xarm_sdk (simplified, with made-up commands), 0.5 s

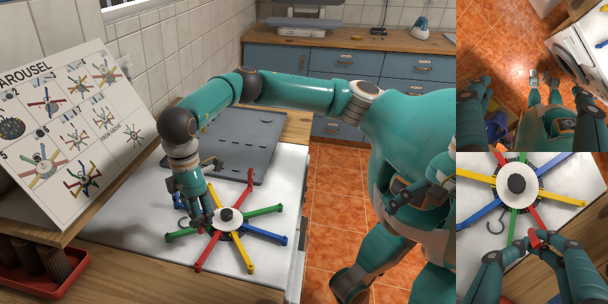R 605 -206 84, -7 8 -99, -8 99 9, 0, tips 0 -7 144, 12 13 147, -12 -1 143. L 346 136 206, 0 0 -100, 0 -100 0, 126, tips 0 75 145, 12 -74 147, -12 -74 147. Base. Camera 807 272 589, -43 -73 -54, -86 51 -1
right.set_servo_cartesian([605.2, -205.7, 83.9, 175.0, -3.8, -175.1])
right.set_gripper_position(0)
right.move_thumb(0.0, -6.8, 143.8)
right.move_index(11.5, 12.7, 146.9)
right.move_middle(-11.5, -1.4, 142.5)
left.set_servo_cartesian([346.0, 135.9, 206.3, -180.0, 0.0, 0.0])
left.set_gripper_position(850)
left.move_thumb(0.0, 75.1, 145.4)
left.move_index(11.5, -74.1, 146.5)
left.move_middle(-11.5, -74.1, 146.5)
base.move(0.0, 0.0, 0.0)

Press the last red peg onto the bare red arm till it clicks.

right.set_servo_cartesian([644.8, -135.3, 76.9, 174.4, -3.9, -175.7])
right.move_thumb(0.0, 11.5, 134.2)
right.move_index(11.5, -11.7, 134.4)
right.move_middle(-11.5, -10.2, 137.4)
left.set_servo_cartesian([346.0, 136.0, 206.2, -180.0, 0.0, 0.0])
base.move(0.0, -0.1, 0.0)
